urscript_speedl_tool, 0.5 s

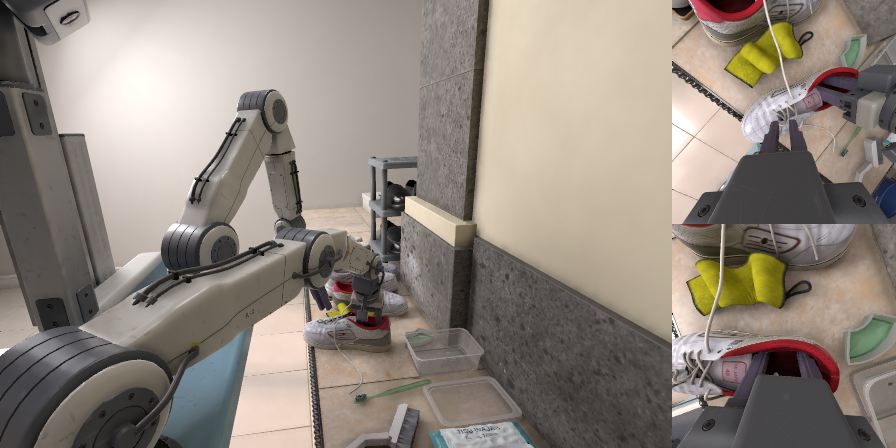R 76 544 821, 7 95 30, 95 3 -31, 39. L -48 468 833, 33 94 -4, 78 -30 -56, 14. Camera 579, -1 27 96, 100 3 0

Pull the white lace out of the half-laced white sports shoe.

speedl(in_tool([0.000, 0.000, 0.000, 0.00, 0.00, 0.00]), a=5) # right
rq_move(123) # right
speedl(in_tool([-0.011, 0.004, 0.012, 0.00, 0.00, 1.32]), a=5) # left
rq_move(201) # left
